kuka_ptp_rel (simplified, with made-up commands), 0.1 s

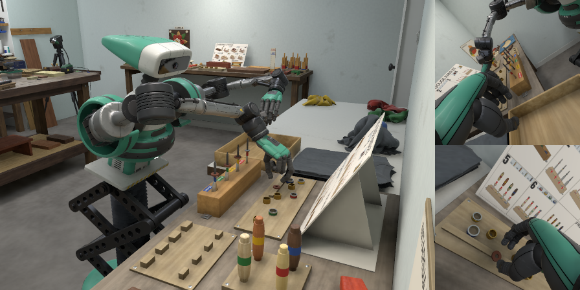R joints 132 20 -112 100 74 -67 85, 575 13 56, 0 0 -100, 100 0 0, 27, tips 15 26 124, 23 67 125, 6 68 125, -10 40 66, -21 39 60. L joints 71 91 -42 106 147 -80 -68, 427 291 150, 3 -34 -94, -8 94 -34, 34, tips 15 -22 125, 21 -71 125, 4 -71 126, -12 -72 122, -27 -74 109. Torso joints 136. Base. Camera 901 -1038 524, -43 84 -32, 89 45 0

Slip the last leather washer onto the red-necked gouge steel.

R: PTP_REL {A1 -0.84, A2 -0.14, A3 -0.47, A4 0.16, A5 -1.13, A6 0.42, A7 0.83}
R: GRIP(27.0)
L: GRIP(34.2)
